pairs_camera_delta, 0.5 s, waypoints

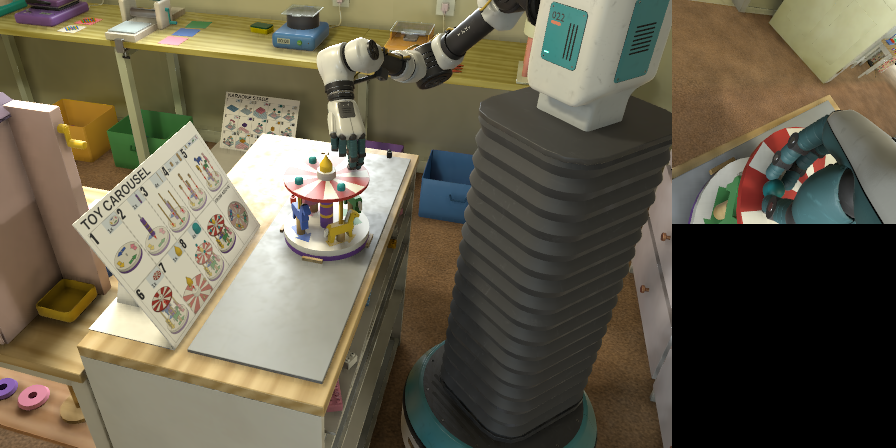R 38 -141 1339, 0 84 55, 22 54 -81, 11, tips 16 32 125, 24 58 126, 6 57 125, -11 42 58, -22 41 52. Base. Camera 1652, 0 -81 -58

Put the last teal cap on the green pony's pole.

position x=+0 y=+0 z=+0 grip=+15 thumb thumb_x=+0 thumb_y=-6 thumb_z=+0 index index_x=+0 index_y=+9 index_z=+0 middle middle_x=+0 middle_y=+9 middle_z=+0 ring ring_x=+0 ring_y=-2 ring_z=+4 little little_x=+1 little_y=-2 little_z=+3
